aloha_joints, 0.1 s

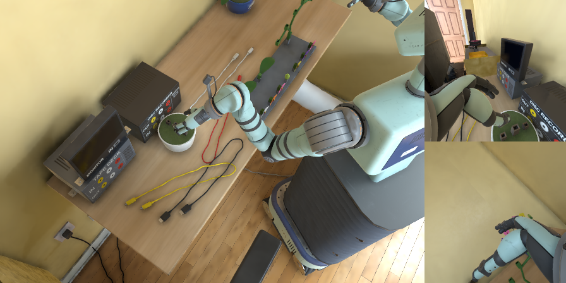R joints 23 40 -7 121 -102 27 -132, 489 -127 325, 7 99 12, 98 -9 19, 81, tips 13 -10 103, 18 89 104, 3 90 105. L joints 26 7 43 136 9 -129 118, 348 539 202, 61 32 -73, 50 -86 3, 44, tips 12 -11 104, 18 -67 105, 4 -67 106. Torso joints 243. Base. Camera -211 701 1182, 41 -20 -89, -44 -90 0
[0.455, 0.117, 0.752, 2.375, 0.149, -2.247, 2.058, 0.54, 0.012, -0.011, 0.104, 0.018, -0.067, 0.105, 0.004, -0.067, 0.106, 0.399, 0.695, -0.121, 2.103, -1.772, 0.471, -2.298, 1.00, 0.013, -0.010, 0.103, 0.018, 0.089, 0.104, 0.003, 0.090, 0.105, 0.243, 0.000, 0.000, 0.000]

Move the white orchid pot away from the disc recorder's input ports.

[0.381, 0.097, 0.694, 2.290, 0.109, -2.189, 2.079, 0.54, 0.012, -0.011, 0.104, 0.018, -0.067, 0.105, 0.004, -0.066, 0.105, 0.398, 0.694, -0.122, 2.101, -1.769, 0.471, -2.303, 1.00, 0.013, -0.010, 0.103, 0.018, 0.089, 0.104, 0.003, 0.090, 0.105, 0.244, 0.000, 0.000, 0.000]
